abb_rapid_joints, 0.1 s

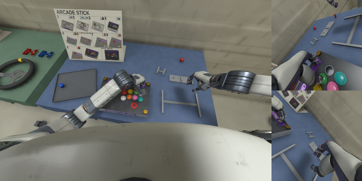R joints 6 102 -36 138 37 -38 65, 382 -337 163, 0 0 -100, 99 15 0, 32, tips 15 23 124, 24 70 125, 6 71 125, -10 40 66, -21 39 59. L joints 24 15 -52 114 19 -81 19, 432 -40 83, -1 0 -100, -75 66 1, 39, tips 14 -20 124, 23 -73 125, 6 -73 125, -10 -40 66, -22 -39 59. Torso joints 695. Base. Head -3 62. Camera 112 -3 648, 47 -2 -88, -5 -100 0
T_ROB_R: MoveAbsJ [5.8,101.7,-35.9,138.0,36.8,-37.5,64.6], vmax, fine, tool0;
T_ROB_R: g_MoveTo 32.3;
T_ROB_R: Set_thumb [14.8,23.1,124.2];
T_ROB_R: Set_index [24.0,70.1,124.9];
T_ROB_R: Set_middle [6.1,70.8,125.3];
T_ROB_R: Set_ring [-9.9,40.1,65.8];
T_ROB_R: Set_little [-21.4,38.7,59.2];
T_ROB_L: MoveAbsJ [24.5,14.9,-51.9,114.1,19.3,-80.6,18.9], vmax, fine, tool0;
T_ROB_L: g_MoveTo 38.6;
T_ROB_L: Set_thumb [14.4,-19.5,124.4];
T_ROB_L: Set_index [23.5,-73.2,125.3];
T_ROB_L: Set_middle [6.1,-73.1,125.0];
T_ROB_L: Set_ring [-9.9,-40.2,65.7];
T_ROB_L: Set_little [-21.6,-39.3,59.3];
Set_torso [695.0];
Set_base [0.0,0.0,0.0];
Set_head [-2.9,61.9];

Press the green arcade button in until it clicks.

T_ROB_R: MoveAbsJ [5.8,101.7,-35.7,137.9,37.2,-37.6,64.4], vmax, fine, tool0;
T_ROB_R: g_MoveTo 32.1;
T_ROB_R: Set_thumb [14.9,23.1,124.2];
T_ROB_R: Set_index [23.9,70.2,124.9];
T_ROB_R: Set_middle [6.1,70.4,124.6];
T_ROB_R: Set_ring [-10.0,40.1,65.9];
T_ROB_R: Set_little [-21.1,38.7,59.3];
T_ROB_L: MoveAbsJ [24.5,15.2,-51.6,115.4,19.4,-81.3,19.0], vmax, fine, tool0;
T_ROB_L: g_MoveTo 37.9;
T_ROB_L: Set_thumb [15.4,-19.6,125.2];
T_ROB_L: Set_index [23.5,-75.2,125.3];
T_ROB_L: Set_middle [6.1,-75.1,124.9];
T_ROB_L: Set_ring [-9.9,-40.2,65.9];
T_ROB_L: Set_little [-20.9,-39.2,58.5];
